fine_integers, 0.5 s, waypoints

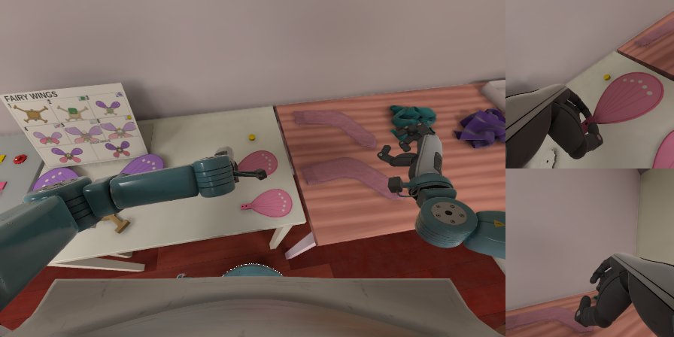R 468 -345 196, 79 20 -57, 55 -64 54, 17, tips 17 25 106, 17 70 108, 6 44 74. L 447 57 71, 4 -13 -99, -96 -27 0, 4, tips 19 -32 107, 18 -58 108, 7 -44 63. Base. Head 0 60. Camera 168 -1 574, 50 0 -87, 0 -100 0
46827,-34473,19560,23134,12106,13214,1691,1670,2477,10617,1734,6951,10803,641,4385,7432,44669,5661,7059,24291,-18493,1713,393,1882,-3242,10678,1817,-5842,10846,652,-4428,6333,0,0,0,-10,10463

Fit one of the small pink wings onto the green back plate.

46811,-34431,19576,23135,12107,13200,1710,1667,2416,10617,1702,6967,10781,642,4386,7443,41945,16890,9066,21669,-21476,1357,0,1982,-4885,9726,2224,-4135,9798,653,-4479,6304,3,15,1,-26,10455
